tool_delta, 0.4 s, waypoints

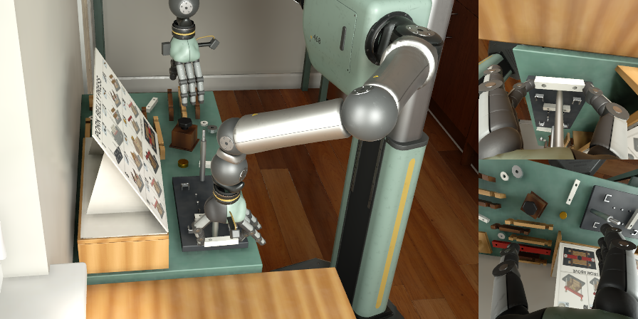R -102 837 1619, 0 100 0, 42 0 -91, 126, tips 0 -75 145, 23 73 147, 0 73 147, -23 73 147. L 20 1009 1206, -2 98 20, -98 2 -19, 74, tips 0 49 145, 23 -90 139, 0 -43 147, -23 -90 139. Base. Camera 1078, 3 55 84, 100 -6 0

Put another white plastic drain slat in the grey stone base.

R504431538500499511478t500514500i500485500m500485500r500485500 L477499404501500500485t500485499i500503502m500519498r500505503 B500500500
